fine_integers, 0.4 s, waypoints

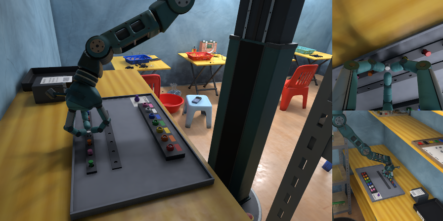R 560 -37 27, 0 -1 -100, -91 -41 0, 16, tips 0 -16 136, 14 8 136, -14 8 136. Base. Camera 671 536 394, -50 -74 -46, -84 54 5
56049,-3741,2662,26330,-17024,20,1636,0,-1642,13593,1431,826,13577,-1428,824,13613,0,0,0

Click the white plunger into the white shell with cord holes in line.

56056,-3748,2657,26330,-17021,17,0,0,-865,13675,732,411,13673,-691,388,13702,-13,0,-3
